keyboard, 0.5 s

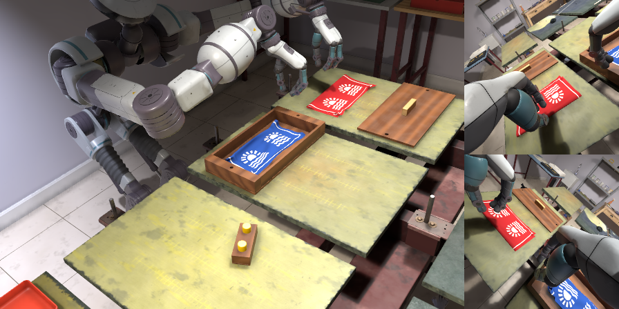R 138 746 1388, -11 99 4, 93 11 -35, 16, tips 21 40 153, 30 76 154, 6 76 155. L 280 748 1560, -13 99 2, -71 -10 70, 16, tips 21 -40 153, 30 -76 154, 6 -76 154. Base. Camera 863, -4 59 81, 100 7 0

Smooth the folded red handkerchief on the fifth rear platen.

R> d54 f2 w76 q6 l1 L> d57 f2 w78 i2 q4 l3
